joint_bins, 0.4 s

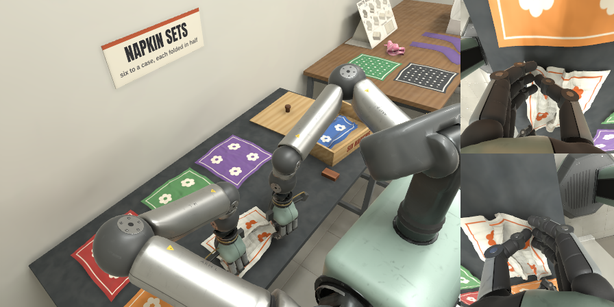R joints 112 22 -116 124 -65 7 20, 400 -81 50, -1 0 -100, -98 18 0, 0, tips 0 -19 143, 23 -5 144, 0 -1 146, -23 -5 144. L joints 114 26 -120 122 -63 8 -2, 430 114 49, 0 0 -100, 100 -7 0, 0, tips 0 4 144, 23 -10 146, 0 -12 147, -23 -5 146. Torso joints 652. Base. Camera -4 435 934, 59 -49 -64, -69 -72 -9

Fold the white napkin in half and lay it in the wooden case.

128 128 128 128 128 128 128 0 128 128 128 128 128 128 128 128 128 128 128 128 128 126 129 129 128 128 131 64 128 142 129 128 120 128 128 120 128 128 116 128 128 128 128 128
